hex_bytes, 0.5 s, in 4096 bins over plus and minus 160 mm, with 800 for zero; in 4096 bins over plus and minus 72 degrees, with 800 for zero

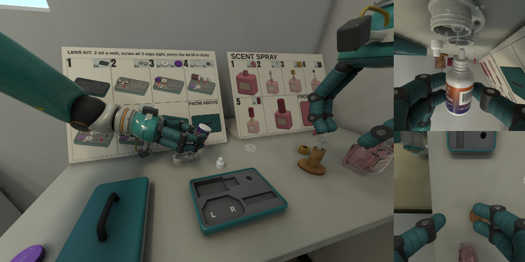R 228 86 181, 0 100 -1, -30 1 95, 32, tips 0 -25 145, 12 24 147, -12 24 147. L 3 150 283, 96 27 11, -11 0 99, 26, tips 0 22 145, 12 -21 146, -12 -21 146. Base. Head -14 26. Camera 216, 0 44 90, 100 0 0

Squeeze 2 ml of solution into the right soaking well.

800800800800800800BEA800800800800800800800800800800800800800800800E94800800800800800800800800800800800800800800
